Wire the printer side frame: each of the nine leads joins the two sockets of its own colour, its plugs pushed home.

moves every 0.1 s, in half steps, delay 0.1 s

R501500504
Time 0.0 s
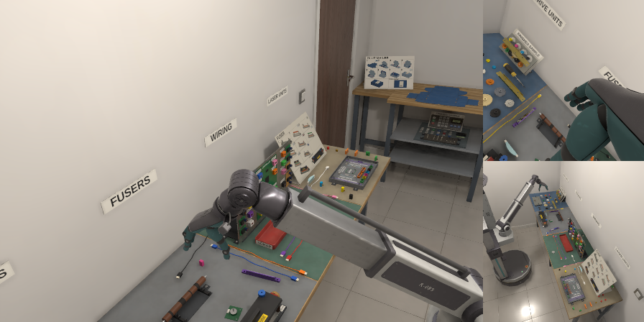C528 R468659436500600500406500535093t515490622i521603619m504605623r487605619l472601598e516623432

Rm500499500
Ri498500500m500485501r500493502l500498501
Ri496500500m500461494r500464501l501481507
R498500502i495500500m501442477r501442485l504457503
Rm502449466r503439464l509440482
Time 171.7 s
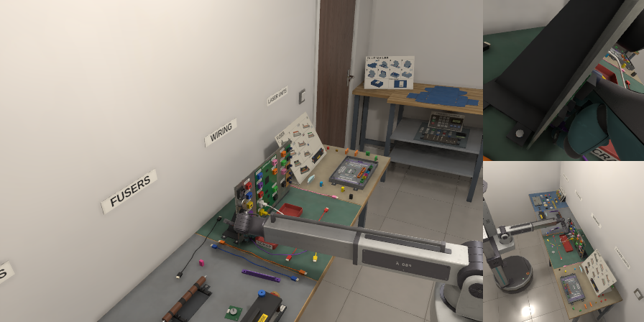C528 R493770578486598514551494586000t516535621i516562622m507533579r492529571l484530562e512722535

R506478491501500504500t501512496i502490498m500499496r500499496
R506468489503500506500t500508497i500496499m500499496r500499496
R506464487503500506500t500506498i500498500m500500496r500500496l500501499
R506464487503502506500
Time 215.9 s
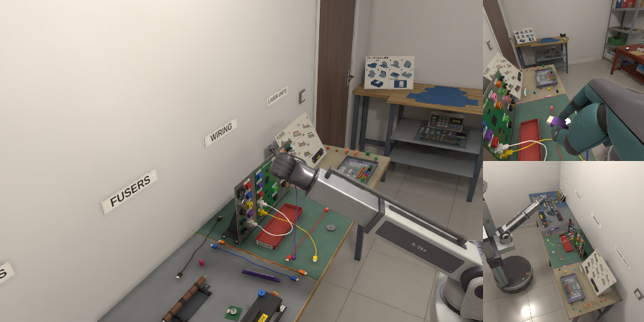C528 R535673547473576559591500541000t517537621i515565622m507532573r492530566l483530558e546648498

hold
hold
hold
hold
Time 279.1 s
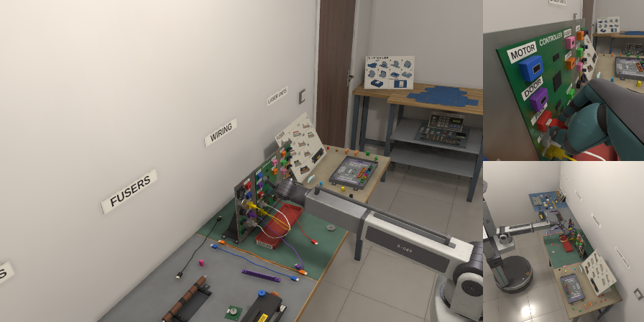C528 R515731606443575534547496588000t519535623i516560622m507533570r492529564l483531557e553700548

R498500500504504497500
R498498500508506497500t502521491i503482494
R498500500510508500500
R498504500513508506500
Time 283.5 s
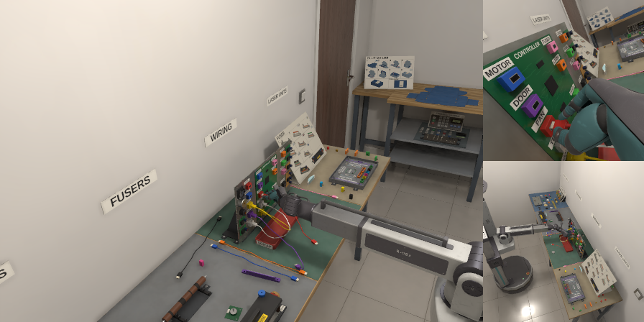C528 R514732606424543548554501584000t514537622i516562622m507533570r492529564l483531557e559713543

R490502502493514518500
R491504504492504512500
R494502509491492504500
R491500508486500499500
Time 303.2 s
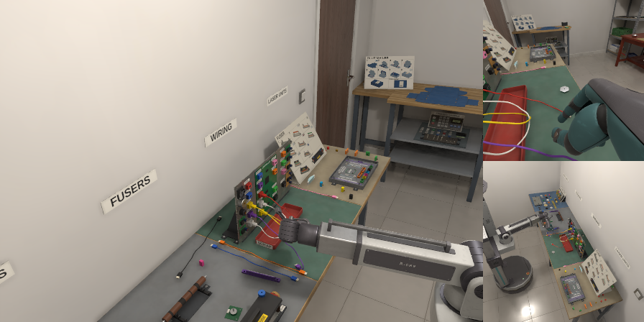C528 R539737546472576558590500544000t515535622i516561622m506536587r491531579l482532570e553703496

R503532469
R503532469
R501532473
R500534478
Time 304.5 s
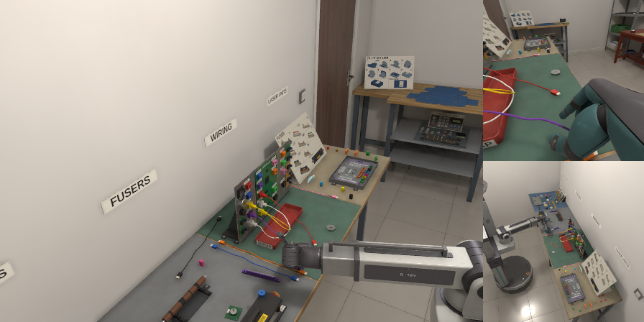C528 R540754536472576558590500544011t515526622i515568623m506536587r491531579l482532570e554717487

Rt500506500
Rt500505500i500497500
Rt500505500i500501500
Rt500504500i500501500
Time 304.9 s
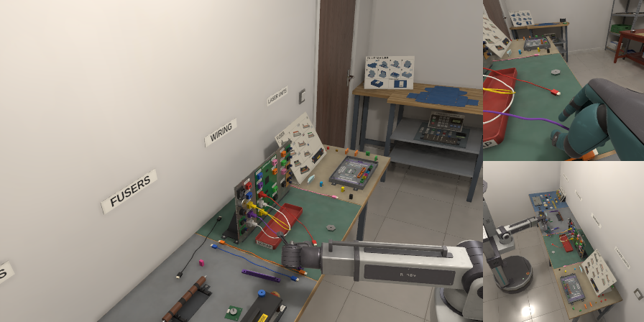C528 R540754536472576558590500543001t515533622i516563622m506536587r491531579l482532570e554717487

Rt500504500i500498500
Rt500505500
Rt500505500i500501500
Rt500505500i500499500
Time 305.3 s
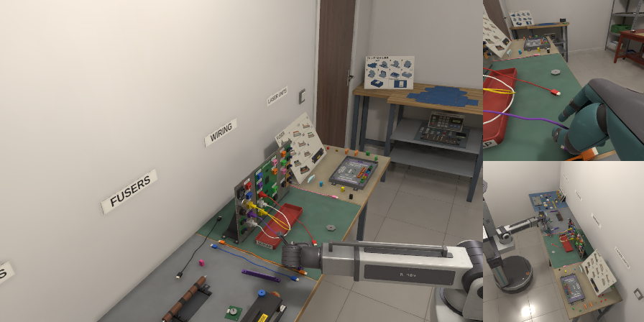C528 R540754536472576558590500543000t515538622i516562622m506536587r491531579l482532570e554717487

Rt500505499i501496499
hold
hold
Rt499504499i499505501
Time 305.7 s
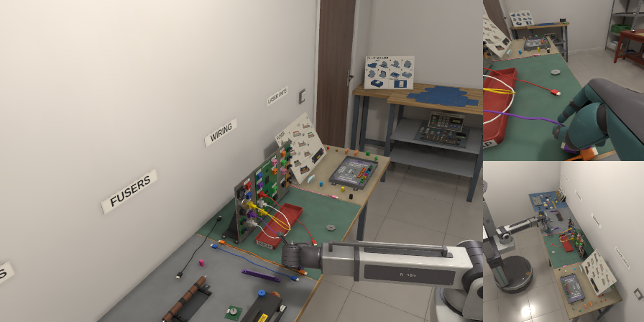C528 R540754536472576558590500543000t516541623i517559621m506537587r491531579l482532570e554717487

Rt500505499
hold
Rt499506499i500499500
Ri500496499
Rt499506499
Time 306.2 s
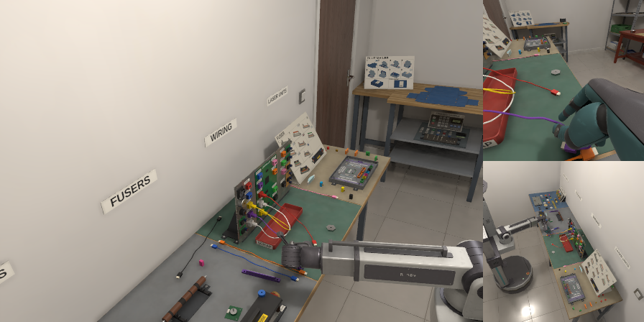C528 R540754536472576558590500543000t516542623i516562622m506537587r491531579l482532570e554717487

Rt499506499i500497500
Ri499504501
Ri499504501
Ri500499500
Ri501496499
Ri501495499
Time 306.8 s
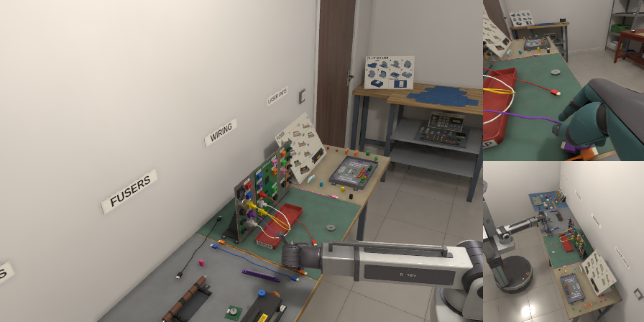C528 R540754536472576558590500543000t516543624i516562622m506538587r491531579l482532570e554717487

hold
R498494502i499504501
R499482504i499503501
R497468507t499503498i500499500
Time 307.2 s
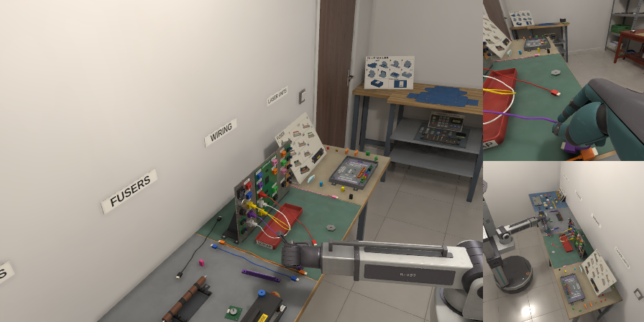C528 R540753536472576558590500544000t516543624i516562622m506538587r491531579l482532570e554716487

R496460511i501496499
R497456517i501496499
R497456527t498501499i500497499
R496458535i499505501
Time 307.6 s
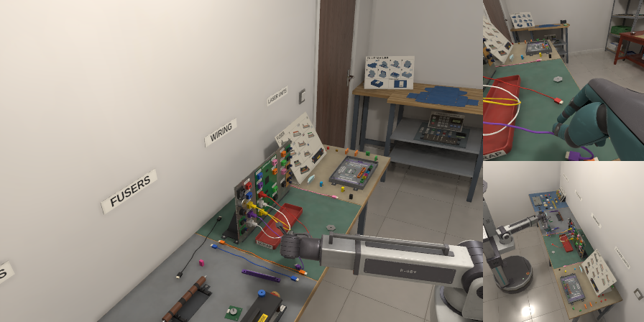C528 R539743539472577558590500544000t517542623i517557621m506537587r491531579l482532570e554708490

R497460541i499507501
R499466541i499506501
R500474533t499501499
R500484522i500502500
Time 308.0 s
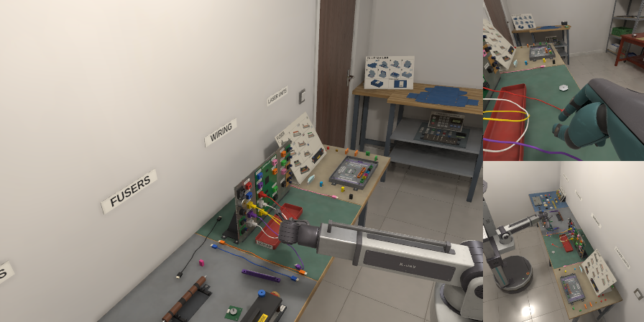C528 R539736547472577558590500544000t516542623i516564622m506537587r491531579l482532570e553702497

hold
R498498502t499500500
Ri499502501
Ri499504501
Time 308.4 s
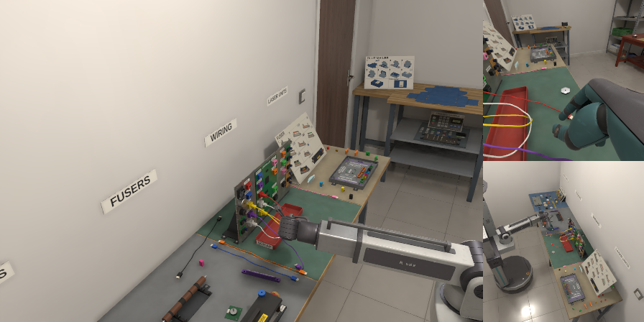C528 R539735548472577558590500544000t516541623i516565622m506537587r491531579l482532570e553701498

Rt499505498i500501500m500499499r500500498l501500500
Rt499502499i500501500m501500500r500500499l500500501
Rt499503500i501496500
Ri500498500
Rt498502500i500497500m500499500
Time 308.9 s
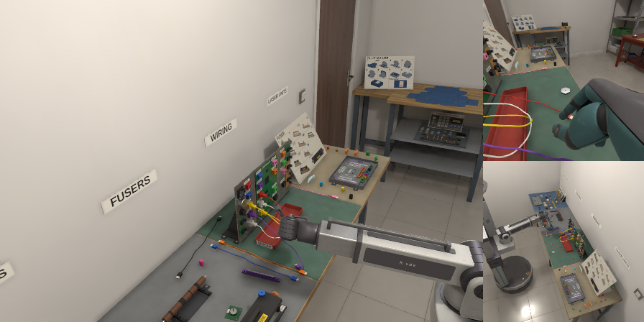C528 R539735548472576558590500544000t517542623i516566623m507537587r491531578l482532570e553701498

Ri500497499
Ri500495499
Ri500498500
Ri499502501
Ri499502501
R500504500t498494499i500498500
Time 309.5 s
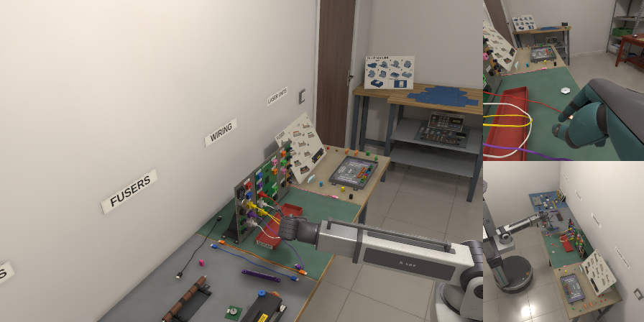C528 R539735548472576558590500544000t517541623i516563622m506537587r491531578l482532570e553701498

R500512490t498490499i500501500
R500522480t498488499i499505501
R501528473t499490500i499507501
R501532471
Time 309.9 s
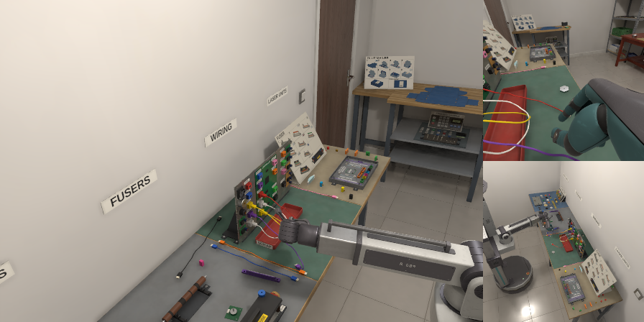C528 R539738545472576558590500544004t515531622i515565623m506536587r491531578l482532570e553705494

R503532471
R503532471
R501534473
R500536478
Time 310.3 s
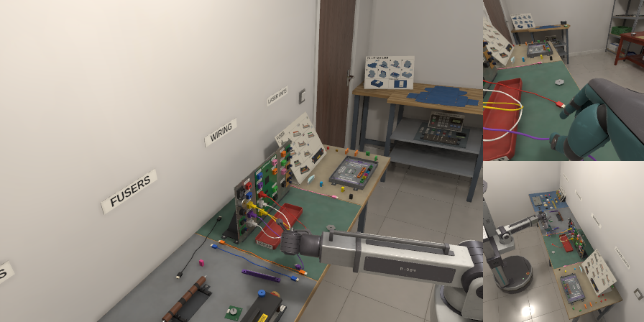C528 R540745538472576558590500543010t515527622i515569623m506536587r491531578l482532570e554711489

R500536488
R499536496
R500530500
R500522502
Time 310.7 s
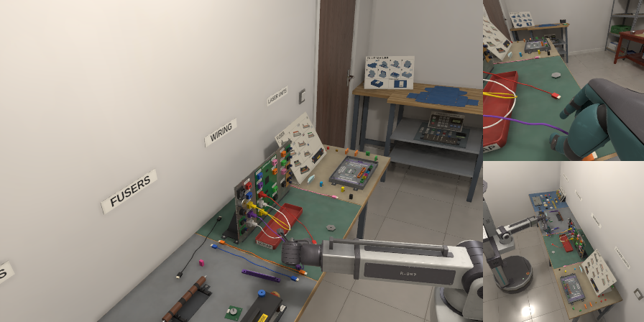C528 R540753536472576558590500543010t515527622i515569623m506536587r491531578l482532570e554717487

R498512502
hold
hold
Rt500504500i500496500
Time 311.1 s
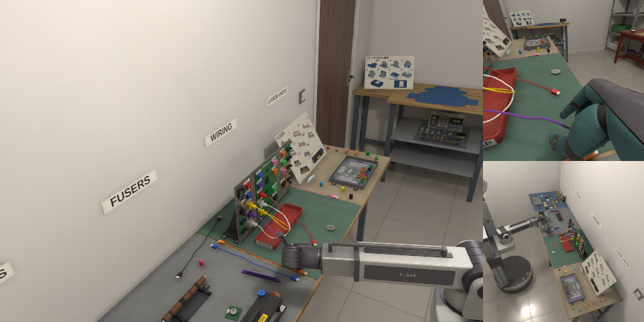C528 R540755536472576558590500544010t515527622i515569623m506536587r491531578l482532570e554718487

R500500502t500507499i501494499
Ri501494499
Rt500505500i500497500
Rt500504500i500501500
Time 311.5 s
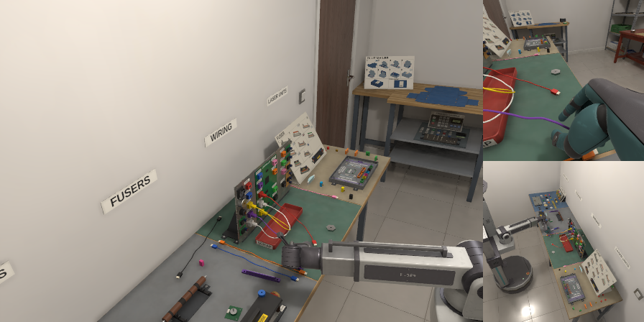C528 R540755536472576558590500544000t515534622i516562622m506536587r491531578l482532570e554718487

hold
Rt500504500i500498500
Rt500504500i500496499
Rt500504500i501495499
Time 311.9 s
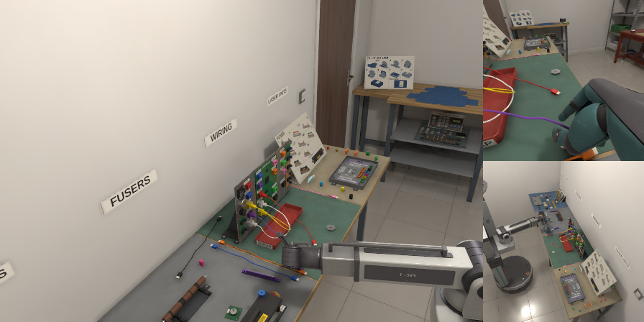C528 R540755536472576558590500544000t515538622i516561622m506536587r491531578l482532570e554718487

Rt500504500
Rt500505500i499503501
hold
Rt500505499
Ri501498500
Ri501496499
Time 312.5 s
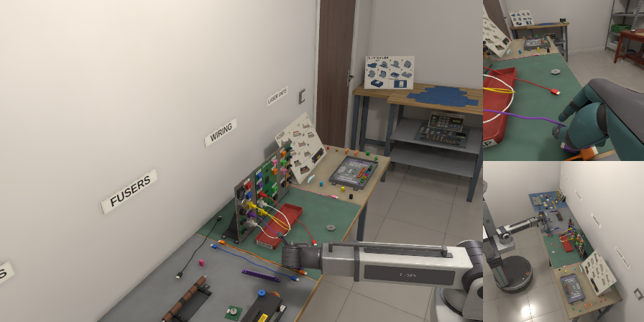C528 R540755536472576558590500543000t515540623i517559622m506537587r491531578l482532570e554718487

Ri501495499
hold
Ri499504501
Rt499507499i499504501
Rt500505499i500499500
Rt499502499
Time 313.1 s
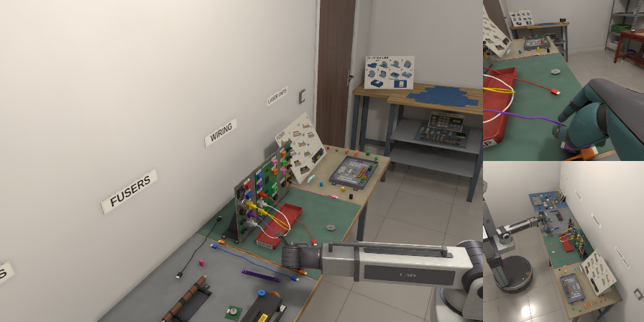C528 R540755536472576558590500543000t516540623i516561622m506537587r491531578l482532570e554718487

Ri500496499
Ri500496499
hold
hold
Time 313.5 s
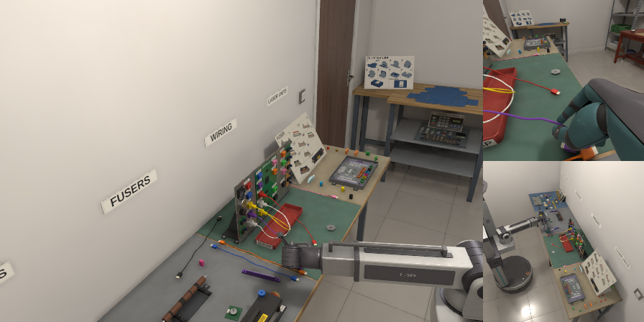C528 R540755536472576558590500543000t515539623i517556621m506537587r491531578l482532570e554718487

hold
Ri500498499
hold
Ri500499500
Ri499508502
hold
Ri500503501
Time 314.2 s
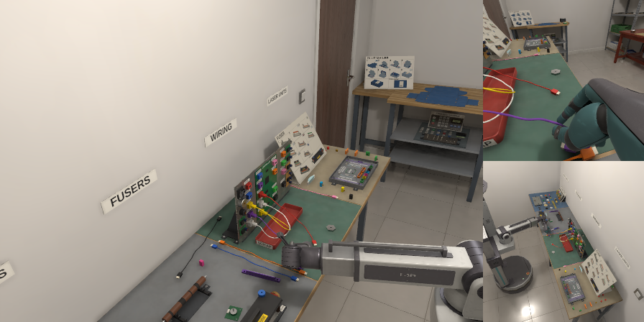C528 R540755536472576558590500543000t515539623i516560622m506537587r491531578l482532570e554718487

R498498502i501496499
R499488504
R499476506i500497499
R497466507t500502499i499505501
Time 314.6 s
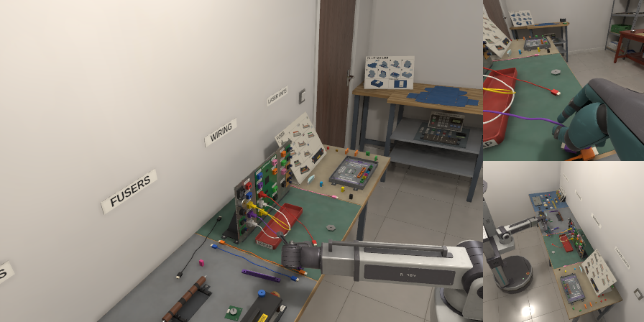C528 R540754536472576558590500543000t515540623i517558621m506537587r491531578l482532570e554717487

R496464509i499506501
R497462517i499505501
R498462523
R497464529
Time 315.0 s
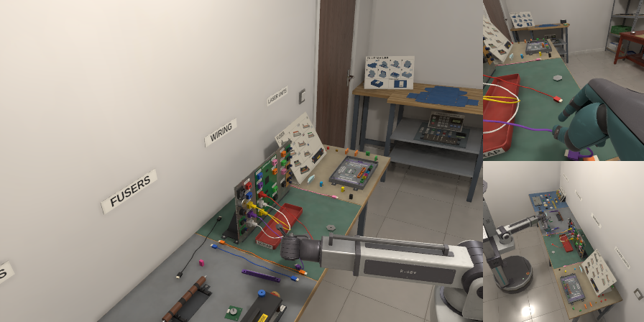C528 R539746538472577558590500544000t516540623i516563622m506537587r491531578l482532570e554710489

R498466533t499501499
R499468537i500499500
R498470535
R499478527t499500500i500498500
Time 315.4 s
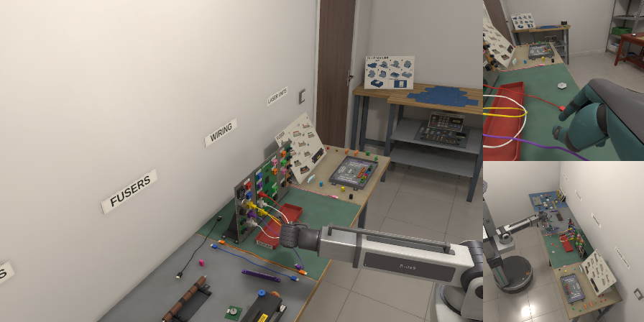C528 R539738544472577558590500544000t515539622i516563622m506536587r491531578l482532570e553704495

R499486516i501496499
R499494508i501495499
hold
Ri499504501
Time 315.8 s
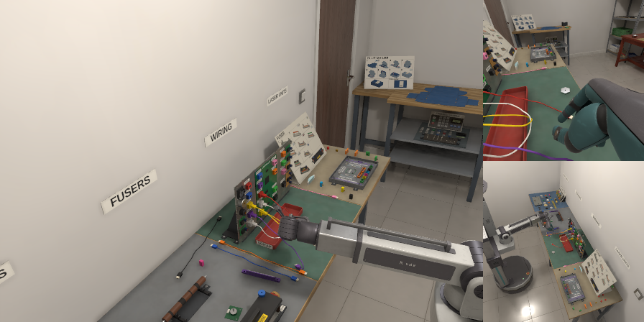C528 R539735548472577558590500544000t515539622i517558621m506536587r491531578l482532570e553701498

hold
Ri500501500
Ri501496499
Ri501497499
Ri499504501
hold
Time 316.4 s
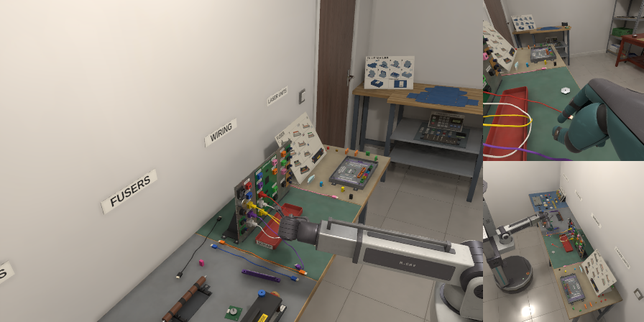C528 R539735548472576558590500544000t515538622i517559621m506536587r491531578l482532570e553701498

hold
Ri500499500
Ri501496499
Ri501495499
hold
Ri499504501
hold
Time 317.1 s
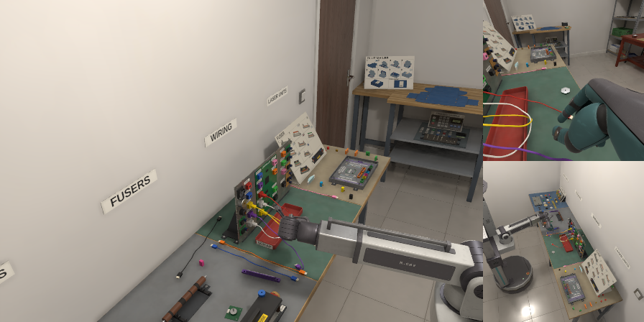C528 R539735548472576558590500544000t515538622i516559622m506536587r491531578l482532570e553701498

Ri499503501
Ri500497500
Ri501496499
Ri501495499
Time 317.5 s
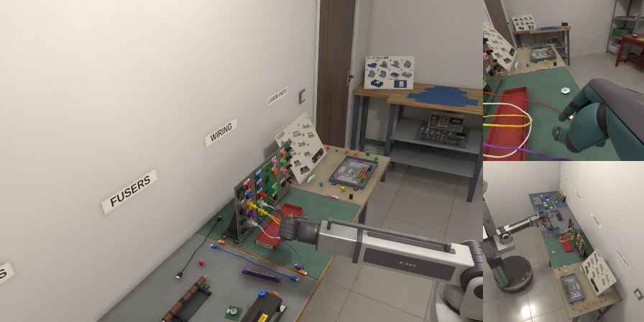C528 R539735548472576558590500544000t515538622i516560622m506536587r491531578l482532570e553701498

hold
Ri499504501
hold
Ri500502500
Ri501496499
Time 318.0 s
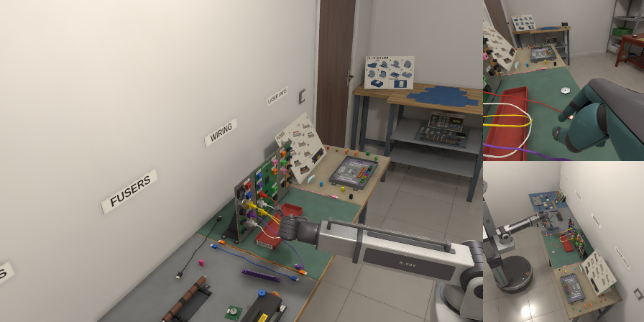C528 R539735548472576558590500544000t515538622i516562622m506536587r491531578l482532570e553701498

Ri500499500
Ri499504501
Ri499504501
Ri500499500
Ri501496499
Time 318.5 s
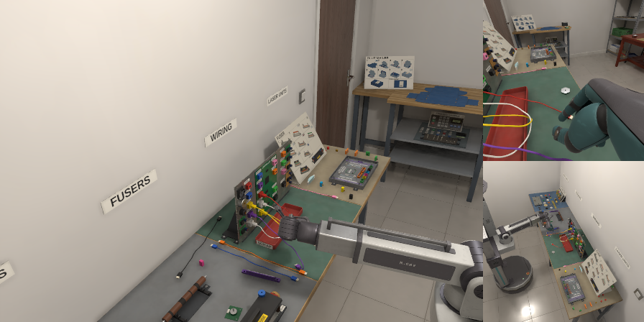C528 R539735548472576558590500544000t515538622i516563622m506536587r491531578l482532570e553701498

Ri501495499
hold
Ri499504501
hold
Ri499503501
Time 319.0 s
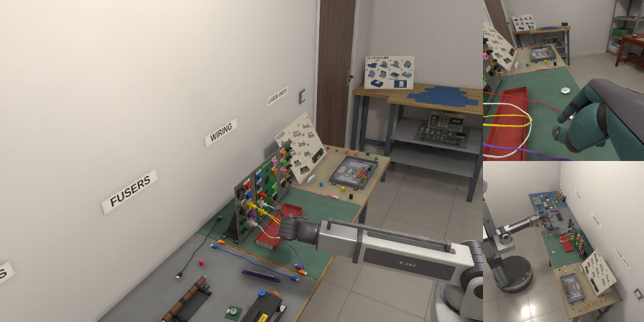C528 R539735548472576558590500544000t515538622i516561622m506536587r491531578l482532570e553701498

Ri500497500
Ri501496499
Ri501495499
hold
Ri499504501
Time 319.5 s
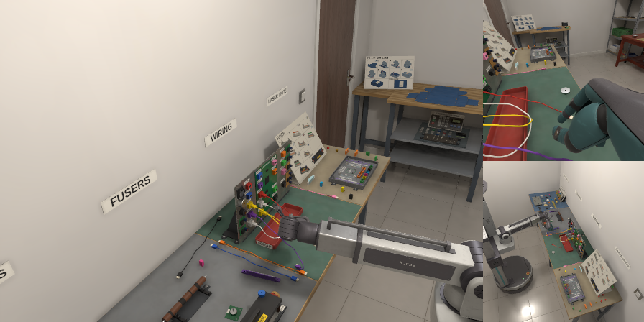C528 R539735548472576558590500544000t515538622i517558621m506536587r491531578l482532570e553701498

Ri499503501
Ri500499500
hold
Ri501496499
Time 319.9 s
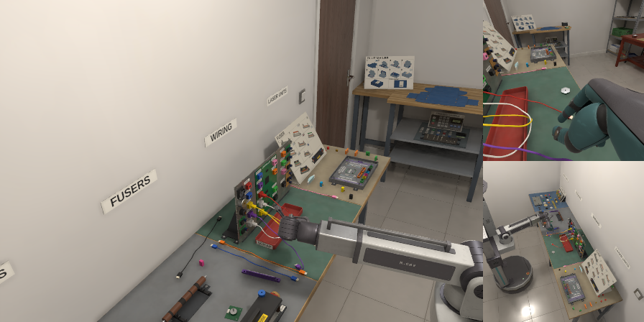C528 R539735548472576558590500544000t515538622i516558622m506536587r491531578l482532570e553701498

Rt500497499i500501500
Rt500494499i499506501
Rt500491500i498509502
Rt500490500i499509501
